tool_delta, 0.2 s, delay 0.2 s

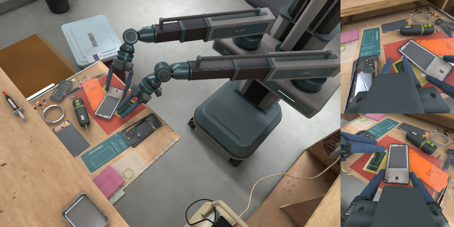R -174 830 578, -25 65 -72, -94 1 33, 73. L -136 819 468, -68 60 -43, -53 0 85, 30. Camera 1567, 7 87 50, 100 -8 0

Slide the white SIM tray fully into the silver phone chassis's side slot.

R500500500500500500490 L496495498525499481500
